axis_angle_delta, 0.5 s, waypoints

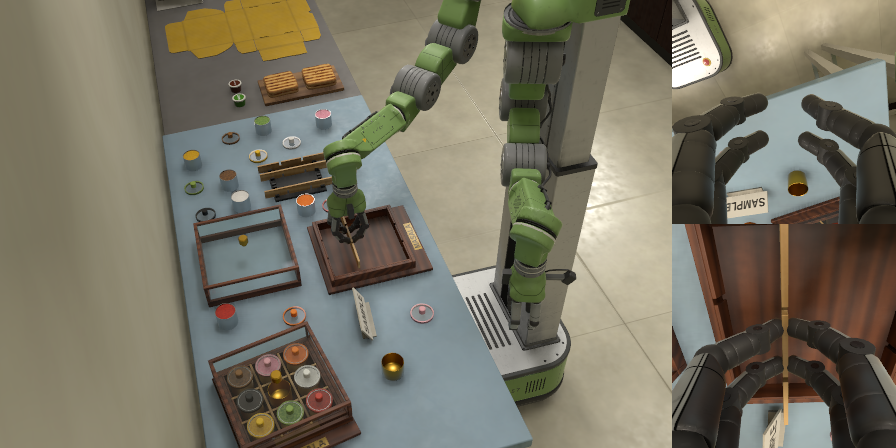R 486 129 74, 0 0 -100, -100 -1 0, 0, tips 18 -6 146, 18 8 146, -18 8 146, -18 -6 145. L 220 561 175, 0 0 -100, 34 94 0, 27, tips 18 22 147, 18 -21 147, -18 -21 147, -18 21 147. Base. Camera 732 1426 1408, -12 -70 -70, -97 23 -7

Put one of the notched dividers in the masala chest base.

right position: 0.1 0.1 -0.1; rotation: -0.24 -0.06 -0.97 0.1; thumb: 0.0 3.0 -2.1; index: 0.0 -4.2 -3.3; middle: 0.0 -4.2 -3.3; ring: 0.0 4.0 -3.1
left position: 0.0 0.0 0.0; gripper: 2.7; thumb: 0.0 0.0 0.1; index: 0.0 0.0 0.0; middle: 0.0 0.0 0.0; ring: 0.0 0.1 0.0
base: 0.0 0.0 0.0
